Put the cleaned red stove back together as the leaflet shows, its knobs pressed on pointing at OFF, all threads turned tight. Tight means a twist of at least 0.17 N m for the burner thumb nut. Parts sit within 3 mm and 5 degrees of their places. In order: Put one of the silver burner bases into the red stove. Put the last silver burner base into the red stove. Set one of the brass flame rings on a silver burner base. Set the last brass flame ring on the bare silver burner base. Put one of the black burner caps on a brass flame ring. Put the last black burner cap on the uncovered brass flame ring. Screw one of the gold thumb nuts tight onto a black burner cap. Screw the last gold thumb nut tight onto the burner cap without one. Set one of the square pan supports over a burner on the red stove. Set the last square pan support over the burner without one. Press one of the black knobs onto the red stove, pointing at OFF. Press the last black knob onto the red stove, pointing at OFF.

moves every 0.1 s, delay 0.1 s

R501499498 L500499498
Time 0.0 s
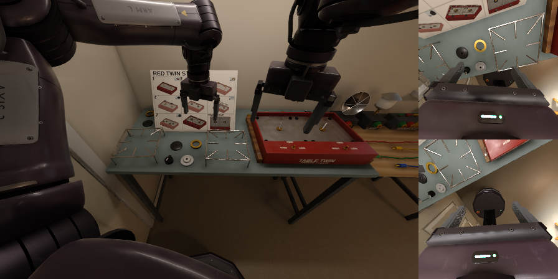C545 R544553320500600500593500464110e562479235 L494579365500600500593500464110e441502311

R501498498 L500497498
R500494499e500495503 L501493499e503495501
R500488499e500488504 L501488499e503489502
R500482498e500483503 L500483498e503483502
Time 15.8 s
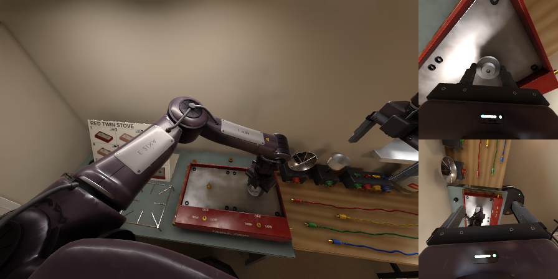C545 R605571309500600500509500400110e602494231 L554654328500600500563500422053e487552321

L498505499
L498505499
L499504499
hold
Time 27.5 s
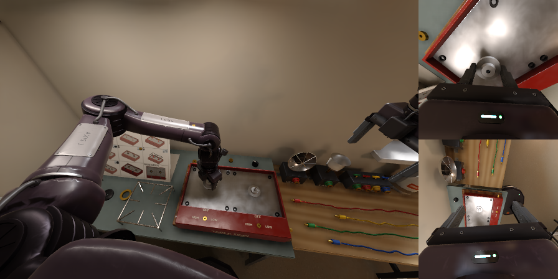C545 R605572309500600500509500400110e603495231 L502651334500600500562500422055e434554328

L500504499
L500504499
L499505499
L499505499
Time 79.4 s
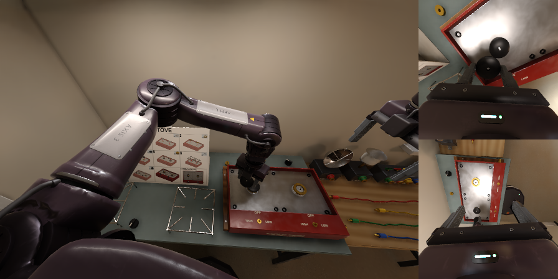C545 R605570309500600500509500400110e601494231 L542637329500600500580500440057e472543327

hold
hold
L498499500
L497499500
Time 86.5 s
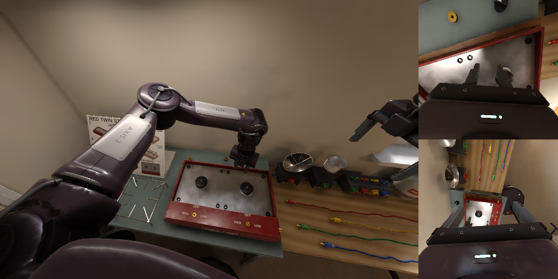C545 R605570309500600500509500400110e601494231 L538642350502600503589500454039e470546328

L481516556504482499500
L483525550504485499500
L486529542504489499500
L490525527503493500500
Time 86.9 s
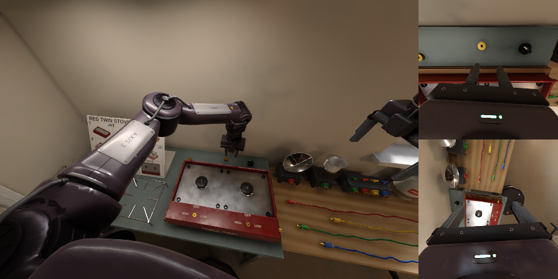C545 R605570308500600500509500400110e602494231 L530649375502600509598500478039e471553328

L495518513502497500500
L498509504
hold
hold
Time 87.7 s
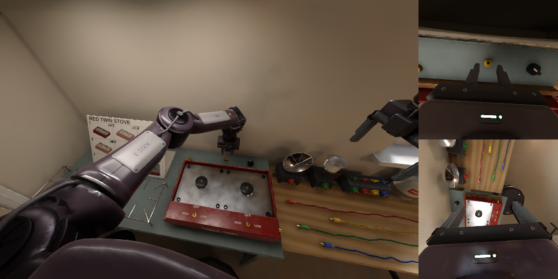C545 R605570308500600500509500400110e601494231 L527658383502599512599500485039e477560325

hold
hold
hold
L498505498
L499511498
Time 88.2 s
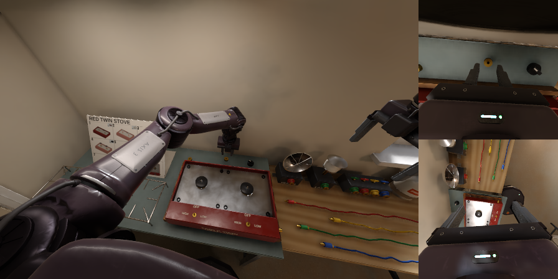C545 R605570308500600500509500400110e601494231 L527658383502599512599500485039e477560325

L499519497
L498524498
L498522498
L499514498
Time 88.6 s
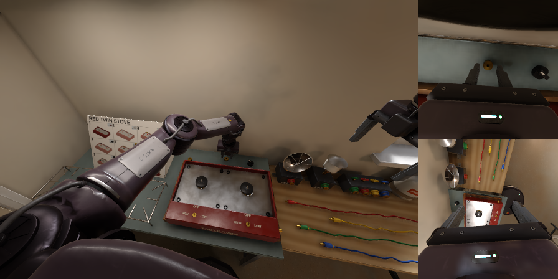C545 R605570308500600500509500400110e601494231 L527665383502599512599500485039e480567323

L498506498
hold
hold
L498499497500500500473
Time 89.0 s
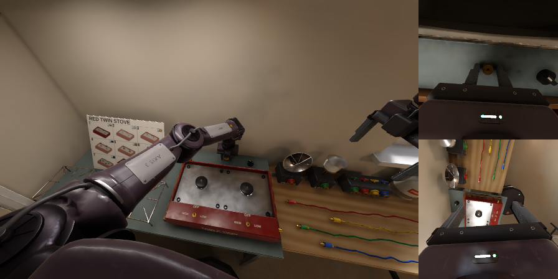C545 R605570308500600500509500400110e601494231 L527670383502599512599500485039e483570321

hold
hold
L497498497
hold
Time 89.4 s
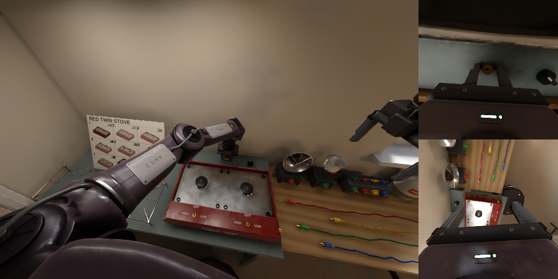C545 R605570308500600500509500400110e601494231 L528671383501599512599500485032e484571320

hold
hold
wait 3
L497497497
hold
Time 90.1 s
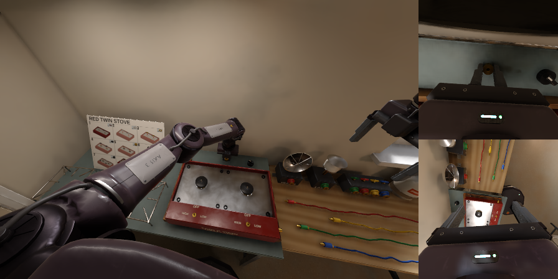C545 R605570308500600500509500400110e601494231 L528671383502599512599500485023e483570320

L496498497
hold
hold
L498490496e498491503
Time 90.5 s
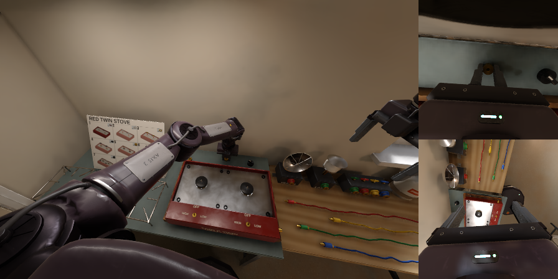C545 R605570308500600500509500400110e601494231 L527670383502599512599500485023e482570321

L499479493e489482509
L502465484500504500500e478477513
L506455473499508499500e472472514
L509451465499512499500
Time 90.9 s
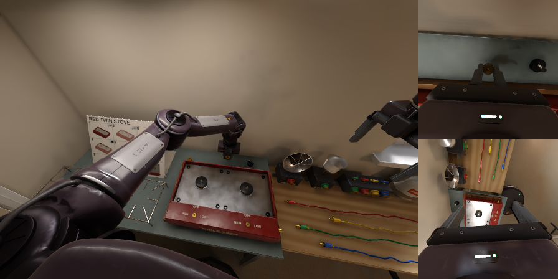C545 R605570308500600500509500400110e601494231 L529660378502599512598500481023e475562325

L511457457500514500500
L514470449500517501500
L517484443499519501500
L518494440499518500500e504494499
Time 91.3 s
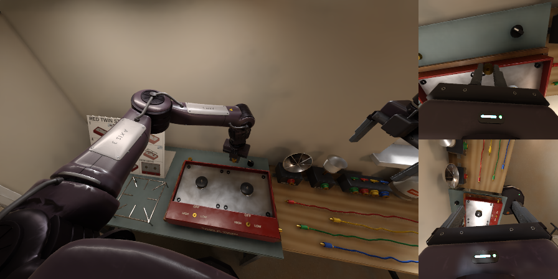C545 R605570308500600500509500400110e602494231 L534644362505599512592500462023e465550329

L518498440500515500500e510497498
L516499445500511500500e514500497
L513500452499508500500e514503497
L508504468499505500500e512504497
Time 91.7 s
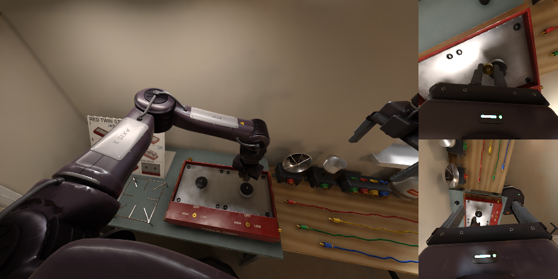C545 R605571308500600500509500400110e602494231 L542643336507599510581500442023e467549329

L504508485500502499500
L500506495500501499500
hold
hold
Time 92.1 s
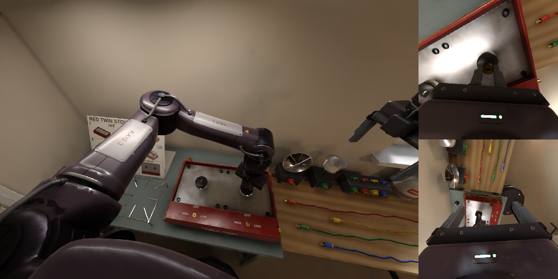C545 R605571309500600500509500400110e601494232 L544646328508599509578500438023e470550328

L499499499
hold
hold
L499500500
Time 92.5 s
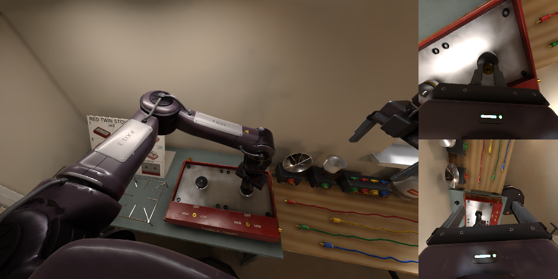C545 R605571309500600500509500400110e602494231 L545646328508599509578500438023e470550328

L500500501
hold
L499499500
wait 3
L499501499
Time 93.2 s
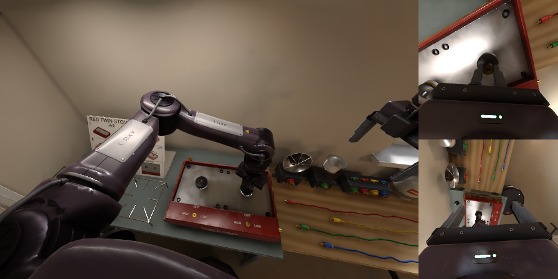C545 R605571309500600500509500400110e602494231 L545646328508599509578500438023e471551328

L499503499
L499504499
L499504500
L498505500
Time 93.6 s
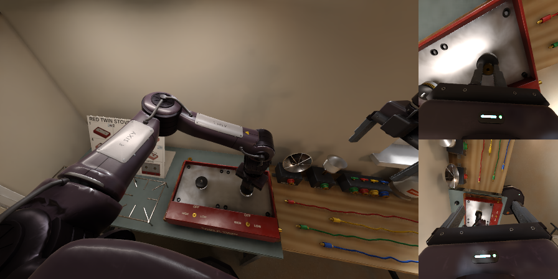C545 R605571309500600500509500400110e602494231 L545647328508599509578500438023e471551328

L498504499
hold
hold
L498499499
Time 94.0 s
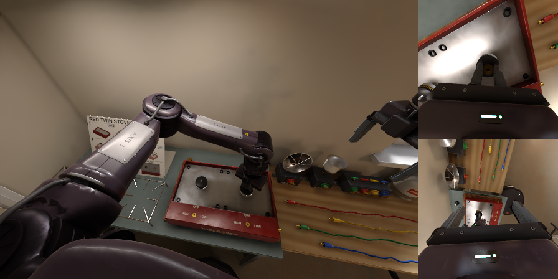C545 R605571309500600500509500400110e601494231 L545649328508599510578500438023e471552328

hold
hold
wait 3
L498499499500519500500
L498499499500537500500
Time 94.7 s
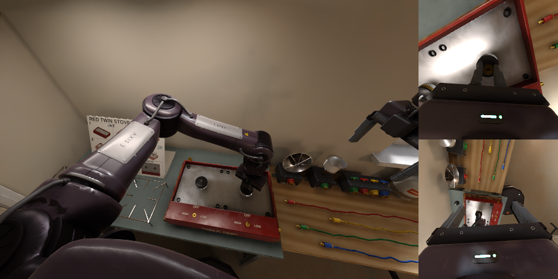C545 R605571308500600500509500400110e601494231 L545649328508599509578500438023e471553328

L498499499500543500500e499488500
L497499500500544500500
L497499500500544500500
L497499500501544500500
